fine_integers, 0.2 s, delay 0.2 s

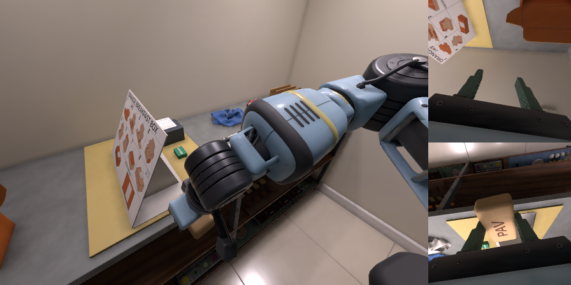R 426 -56 951, 37 14 -92, -36 93 0, 55. L 601 402 1247, 65 1 -76, 0 100 1, 64. Base. Head -19 35. Camera 206 -31 1302, 77 -27 -58, -33 -94 0
42568,-5574,95071,-4994,26912,1038,5507,60081,40169,124650,-3,24317,72,6380,0,0,0,-3345,6150

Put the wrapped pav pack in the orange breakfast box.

42624,-5418,95070,-5005,26918,1012,5293,60125,40395,124550,-11,24322,47,6380,603,3400,531,-3335,6149
